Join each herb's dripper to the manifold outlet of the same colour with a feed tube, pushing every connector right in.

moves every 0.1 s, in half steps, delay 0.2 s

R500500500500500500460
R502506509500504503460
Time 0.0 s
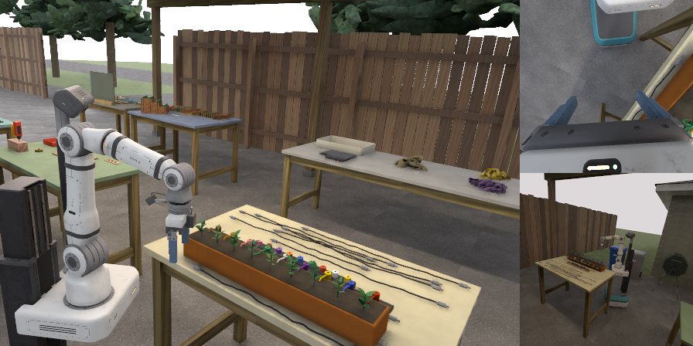C517 R447642509500600501511499599110e363568546

R503516520502510509460
R506528536504518515460
R510536548506524518460
R511544560506528521460
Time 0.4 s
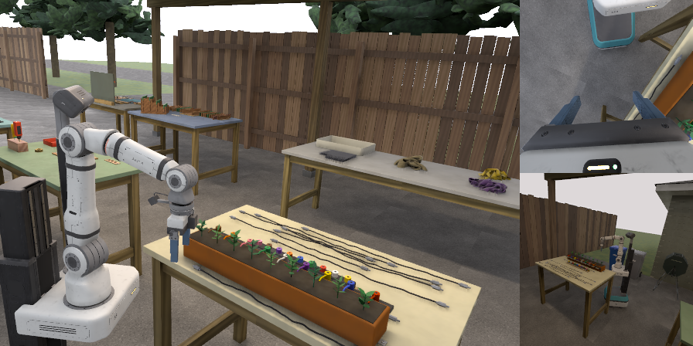C517 R447644512496600501515499599093e364568545

R514548566509530524460
R515550570511532524464
R515550570513532523500
R513550571513532523500
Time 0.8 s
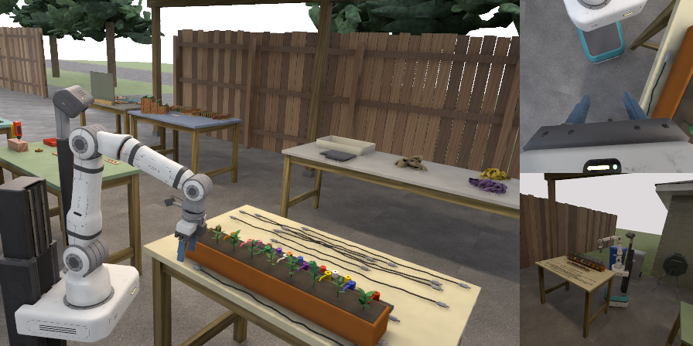C517 R449653524482598508534499594057e372569543

R514550573515532522500
R516550572516532520500
R517548573518532519500
R517548573520532520500
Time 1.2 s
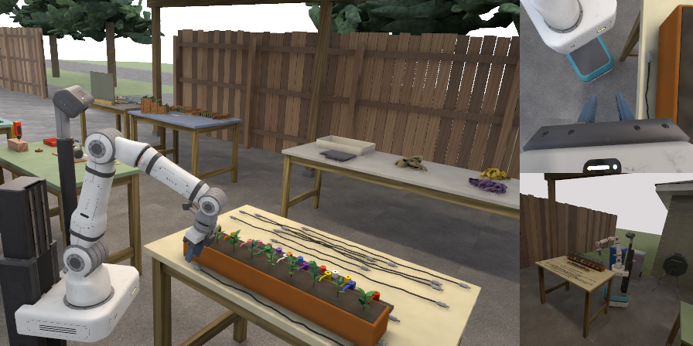C517 R452663538470593522555498584034e385571542

R517548573520532520500
R517550573521532517500
R517548573522532515500
R513548571523532513500
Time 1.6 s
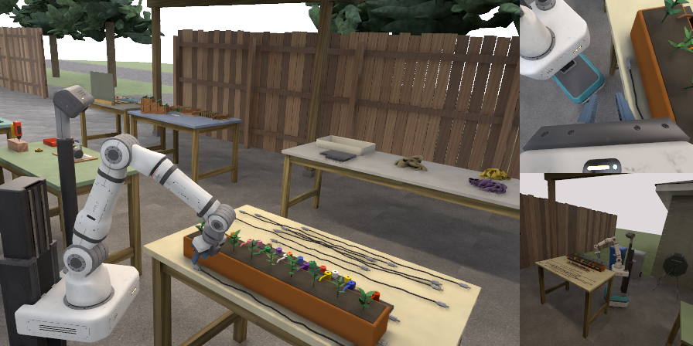C517 R456673553464584541572497569034e396575541

R506548566523530513500
R499546560521528511500
R491542550519526508500
R488534540515522506500
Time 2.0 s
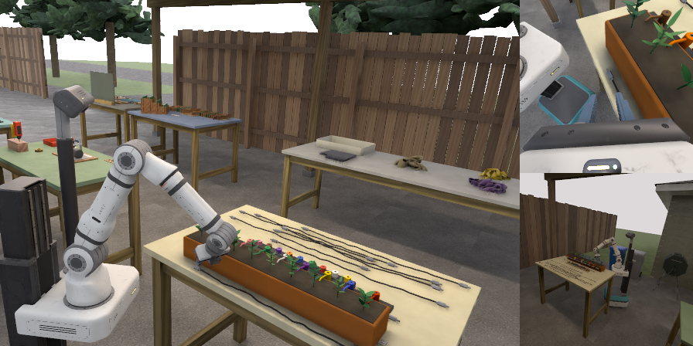C517 R458682567467573560585496552034e405579541

R489528531514516504500
R493518521510510503500
R497508510
hold
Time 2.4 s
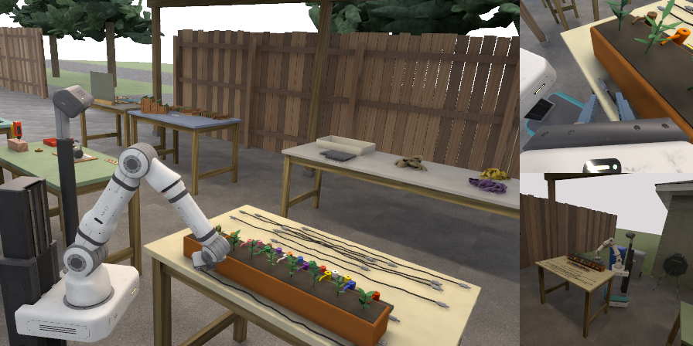C517 R456689574473565571592495539034e410581541

hold
hold
R493504513500500500497
R484510528500498500500
R477516541500496503500
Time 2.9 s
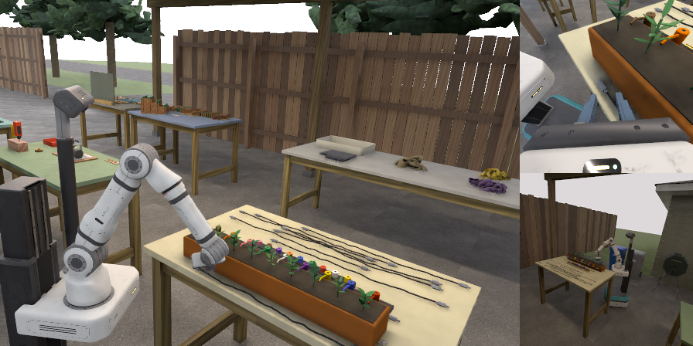C517 R456690575474564572592495538034e410581541

R473518547
R476522544500498503500
R480524536
R490524520
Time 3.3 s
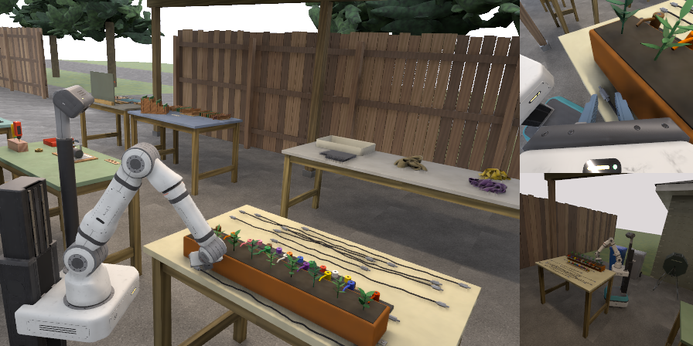C517 R452692582472564572592496540031e411581544

R497524505
R500516500
hold
hold
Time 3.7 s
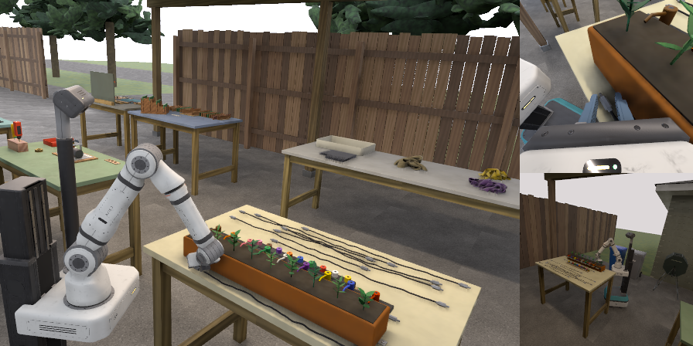C517 R449697587471564571592497540031e413583546

hold
hold
R500504500
R500506500
R500508500
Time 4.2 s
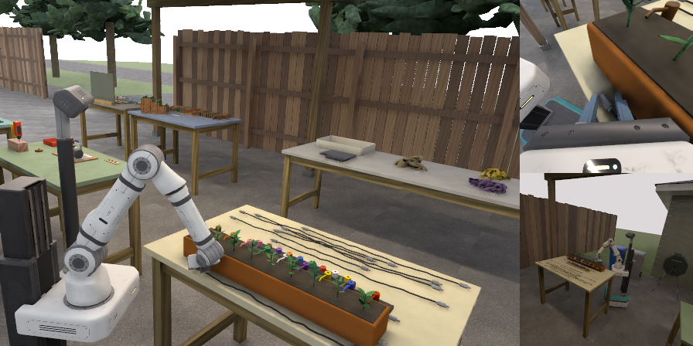C517 R449698587471564571592497540031e414583546

R500506500
R497506500
R500508500
R500508500
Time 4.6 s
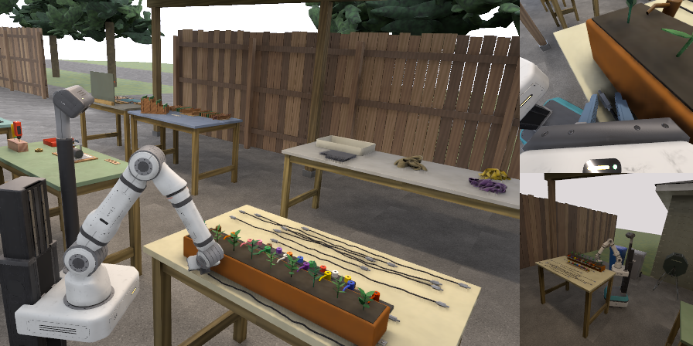C517 R449700587471564571592497540031e415584546

R500500500
hold
hold
hold
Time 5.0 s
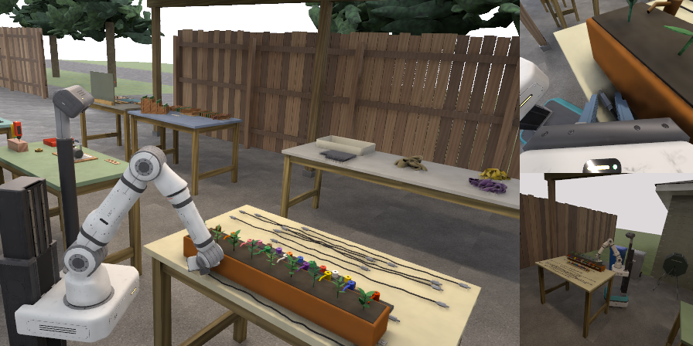C517 R449700587471564572592497540031e416584546

hold
hold
R500500500500498500469
hold
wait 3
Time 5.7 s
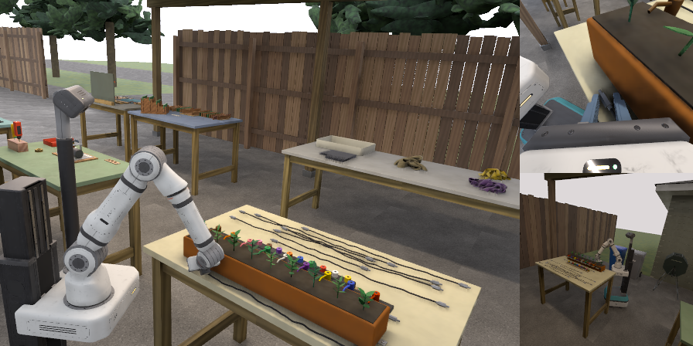C517 R449700587471564571591497541022e416584546

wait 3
R500496500
R500484500e500484500
R500466500e500466500
R500450500e497452500
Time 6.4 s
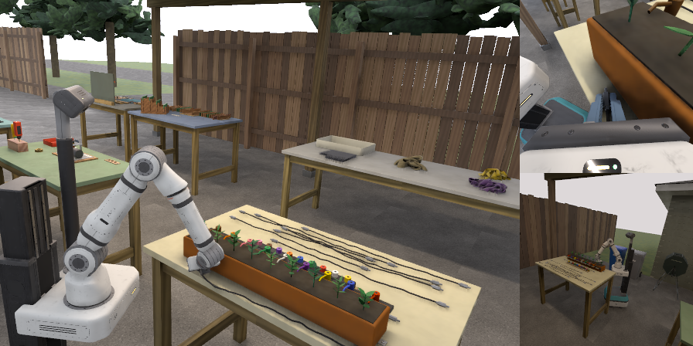C517 R449700587471564571591497541014e415584546

R500444500e493450501
R500448500e494452499
R500452500e497454500
R500456500e500456500
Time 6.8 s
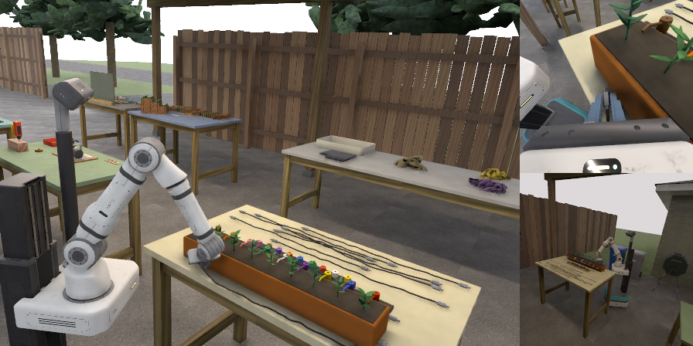C517 R449691587471564571591497541014e414576546

R500458500e502456499
R500468500e510462500
Re510478500
hold
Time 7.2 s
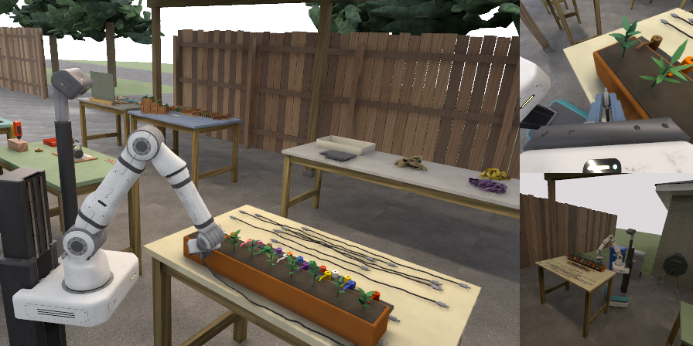C517 R449682587471564571591497541014e414567546

hold
hold
hold
hold
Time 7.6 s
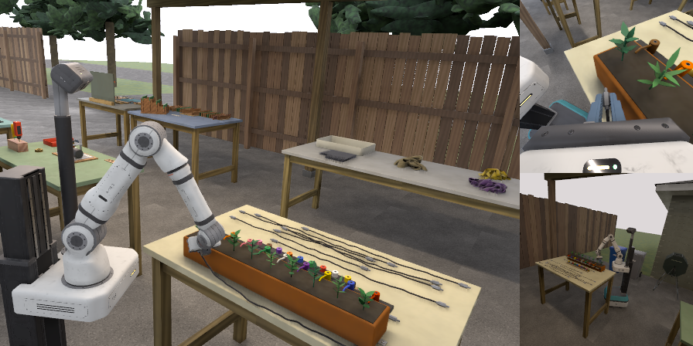C517 R449680587471564571591497541014e416565546

R497484502495496497500
R495466504487492493500
R494446505479488489500
R494438505474486487500
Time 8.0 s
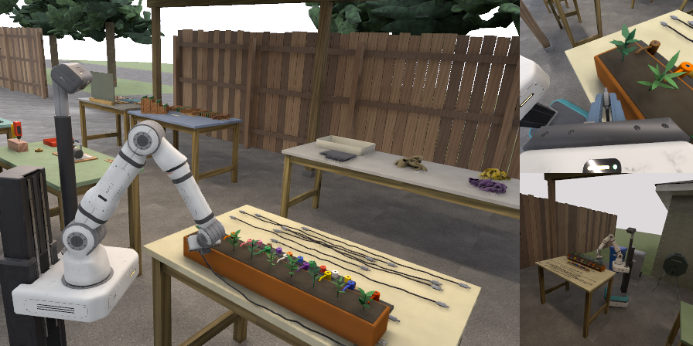C517 R449678587470566569591496542014e415564546

R495430507470484485500
R493426508469482484500
R493422508471480482500
R494424505472480481500
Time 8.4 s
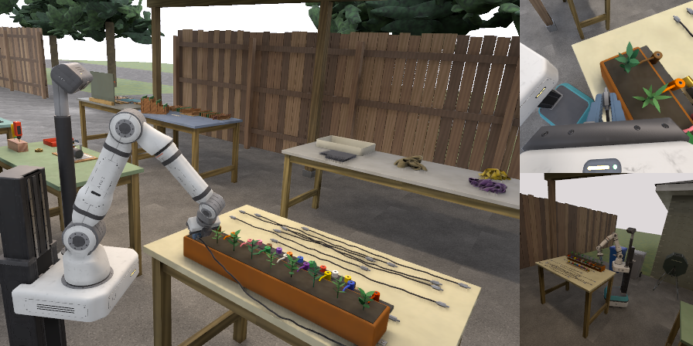C517 R448666588471580553585497552014e400556550

R497424505471480479500
R497422505473482478500
R498422507473482478500
R497422505474482477500
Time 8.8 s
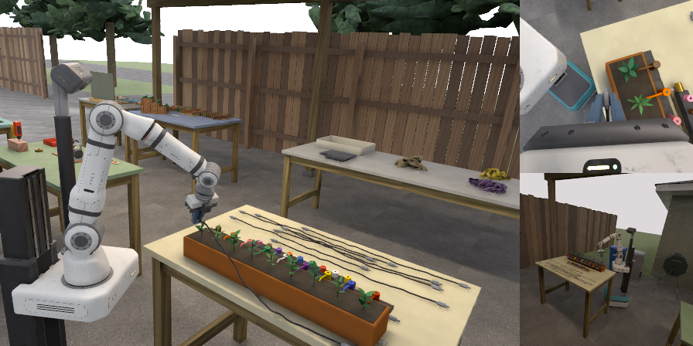C517 R447651589477592532577497564014e383551552

R496418508476480476500
R493414508476480476500
R490408510477482475500
R489404511479482476500
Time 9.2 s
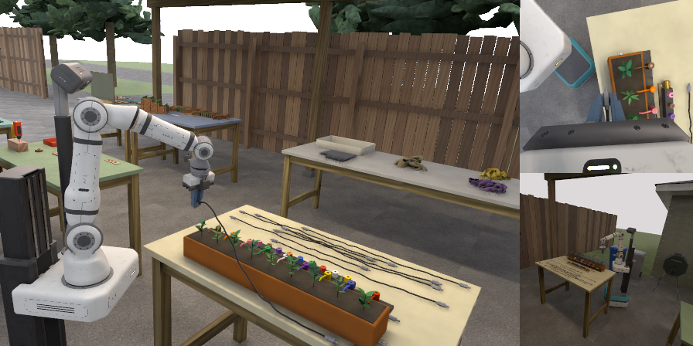C517 R446635591490599513567497574014e371549551

R484400512481482476500
R481400512483484478500
R479400512484486477500
R477400513485486478500
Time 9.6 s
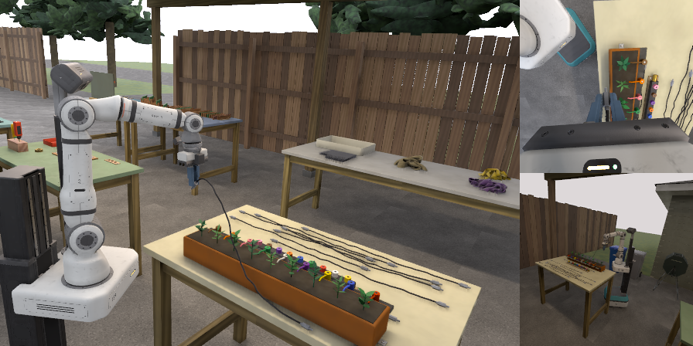C517 R444615593506600498557498582014e362548547

R478400515485486478500
R478400515487486480500
R478400515488486479500
R478400515490484477500
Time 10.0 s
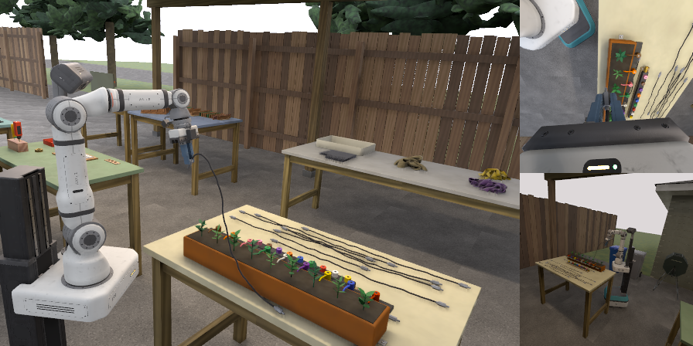C517 R439595596522597489548499588014e356548543

R478400515489484476500
R480400516489486476500
R478400515490486477500
R478398515491486476500
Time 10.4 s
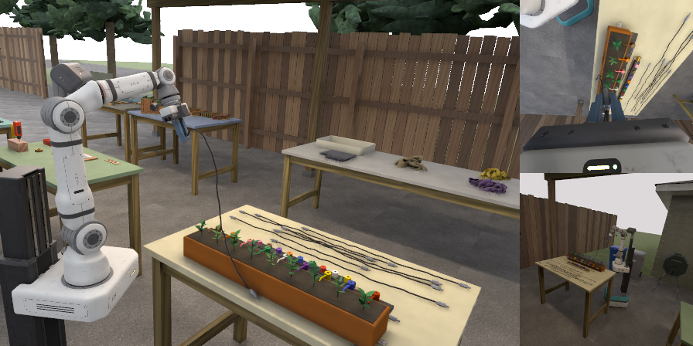C517 R435575599538591485538499592014e355549540

R478398515491486476500
R478400517491486476500
R481406518491486476500
R481414515493488478500
